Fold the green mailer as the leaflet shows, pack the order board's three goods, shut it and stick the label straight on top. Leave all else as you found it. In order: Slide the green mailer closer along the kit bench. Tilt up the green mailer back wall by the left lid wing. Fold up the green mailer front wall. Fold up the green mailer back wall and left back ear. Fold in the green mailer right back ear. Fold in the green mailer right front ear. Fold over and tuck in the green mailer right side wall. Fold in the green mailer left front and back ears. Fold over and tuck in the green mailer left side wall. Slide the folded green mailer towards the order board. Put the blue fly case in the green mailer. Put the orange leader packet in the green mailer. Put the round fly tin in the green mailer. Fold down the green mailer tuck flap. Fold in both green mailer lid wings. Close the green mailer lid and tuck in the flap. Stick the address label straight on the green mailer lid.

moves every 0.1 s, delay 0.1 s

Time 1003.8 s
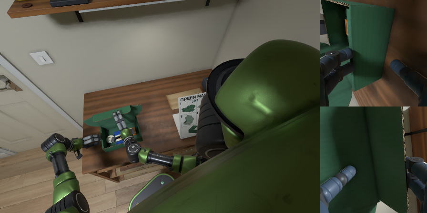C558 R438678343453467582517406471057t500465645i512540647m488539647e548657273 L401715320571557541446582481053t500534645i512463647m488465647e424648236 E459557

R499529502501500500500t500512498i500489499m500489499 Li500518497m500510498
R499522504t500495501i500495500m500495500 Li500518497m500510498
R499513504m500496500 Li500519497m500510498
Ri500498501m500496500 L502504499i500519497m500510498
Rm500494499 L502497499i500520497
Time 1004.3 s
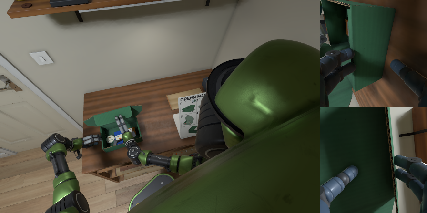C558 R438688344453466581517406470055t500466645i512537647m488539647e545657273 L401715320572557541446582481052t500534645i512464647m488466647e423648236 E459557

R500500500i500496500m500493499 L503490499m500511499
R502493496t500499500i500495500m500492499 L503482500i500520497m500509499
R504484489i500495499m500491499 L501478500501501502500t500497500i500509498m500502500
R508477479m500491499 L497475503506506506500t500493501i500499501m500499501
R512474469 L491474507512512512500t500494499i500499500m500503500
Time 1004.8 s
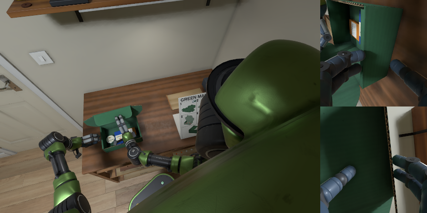C558 R439685342453466582517406471054t500464645i512535647m488536647e547657273 L402710319571558540444581481039t500533645i512479645m488475646e426649234 E459557

R516477457 L485472511518517517500t500498500i500500501m500502501
R519481451500500499500t500504500i500495500m500498500 L482470513522520521500t500498500i500499500m500500501
R516486464501500494500t500512500i500490500m500501500 L480469514523522524500t500492498i500505499m500504499
R513489484501500488500t500506499i500496500m500496500 L479468514523523525500t500498501i500500501m500501500
R510491502502500483500t500512497i500491498m500488498 L480468515522523527500t500497500i500502500m500504499
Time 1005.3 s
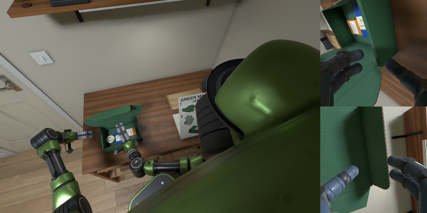C558 R445678327452468581514405471041t500471646i512527646m488531646e557655276 L396699324564566539425564516029t500524644i512479645m488477646e427650232 E459557

R509491509501500481500t500504500i500497500m500495500 L481469514521522526500t500491498i500507499m500509498
R507494508501500485500m500496501 L488477510515516519500t500499500i500499500m500499500
Rt500503500i500497500m500498500 Lt500502501i500497501m500497501
Rt500512496i500490497m500490497 L498494502
Rt500499500i500500501m500499500
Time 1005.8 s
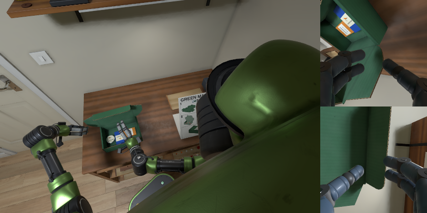C558 R447675329446477581495405469027t500478645i512522646m488523646e561654275 L390690329554574540419535546027t500523645i512479646m488478646e427650231 E459557

Rt500495502i500503501 L500499500
hold
R503497502500499495500t500497501 L499495501503504504500
R506494506500497488500 L496486506508510512500
R510491510501496480500 L496480510511515518500
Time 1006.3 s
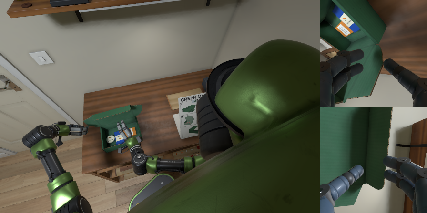C558 R448675330445478581492405469029t500476646i512522646m488522646e561654275 L389689329554574540419532549029t500524645i512477647m488477646e427650231 E459557

R512490511501494477500 L498477512512518520500
R514490511501493475500 L502479512511517519500
R514490511500492476500 L505481511510516516500
R514490511500491476500 L506486508508512512500
R514490510500491477500
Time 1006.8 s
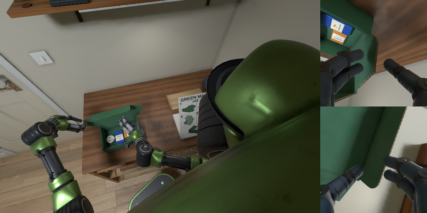C558 R452672334434497575465412466030t500476645i512523646m488522646e567652270 L389681334543581540428504569029t500524645i512477647m488477646e428651231 E459557

R515490510501490477500
R515490510501490478500 L501498500501501501500
R515491510501489478500
R514491510500489479500
R514491511500488479500
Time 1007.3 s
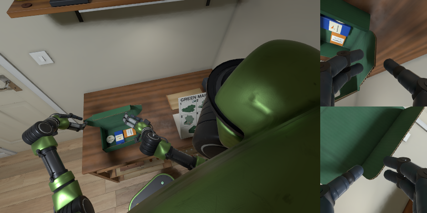C558 R458669339426519565445427459030t500476645i512523646m488522646e568650261 L389680335541582540431499572029t500524645i512477647m488477646e429651231 E459557

R514492511501488479500
R514492512501487480500
R514493513502487480500
R514494514502486480500
R513496514502486480500
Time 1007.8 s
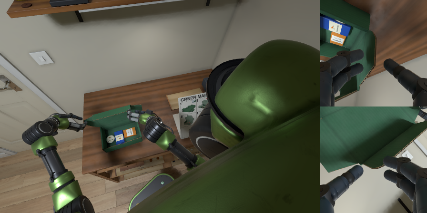C558 R463666344424539552435445447030t500476645i512523646m488522646e562651255 L389680335541582541431499572029t500524645i512477647m488477646e429651231 E459557

R512497515502485480500
R512498517502484480500
R511499518502482480500
R510502519503480479500
R509504520503479479500
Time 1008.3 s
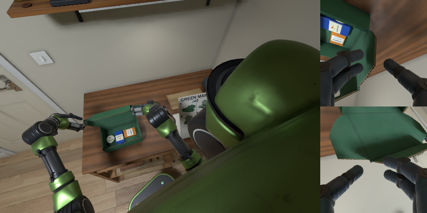C558 R467666350428559537436465431030t500476645i512523646m488522646e552654255 L389680335541582541431499572029t500524645i512477647m488477646e429651231 E459557

R508507521504477479500
R507510521505476481500
R507512520506474482500
R506514518506474484500
R505515516507475487500
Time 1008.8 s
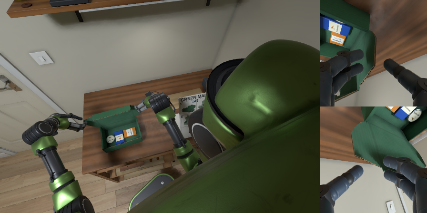C558 R470670358437575518456485411030t500476645i512523646m488522646e541657263 L389680335541582541431499572029t500524645i512477647m488477646e429651231 E459557

R504517513507477490500
R502517511507479493500
R501516508507481496500
R500515506506484498500
R500512503505488499500
